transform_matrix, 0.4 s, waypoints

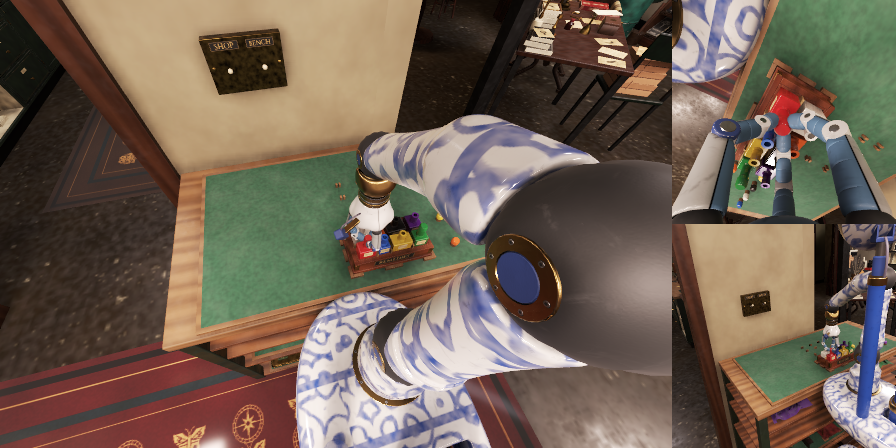R 312 -27 126, 0 -2 -100, 100 -1 0, 14, tips 0 -15 145, 11 7 145, -14 8 145. Base. Head -15 55. Camera 10 132 661, 55 -15 -82, -26 -97 0
matrix: 0.010 1.000 0.001 0.312 1.000 -0.010 -0.021 -0.027 -0.021 0.001 -1.000 0.126; gripper: 0.014; thumb: 0.000 -0.015 0.145; index: 0.011 0.007 0.145; middle: -0.014 0.008 0.145
base: 0.000 0.000 0.000
head: -0.262 0.960

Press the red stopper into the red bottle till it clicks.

matrix: 0.011 1.000 0.002 0.312 1.000 -0.011 -0.021 -0.027 -0.021 0.002 -1.000 0.129; gripper: 0.022; thumb: 0.000 0.011 0.129; index: -0.021 -0.012 0.117; middle: 0.019 -0.011 0.118
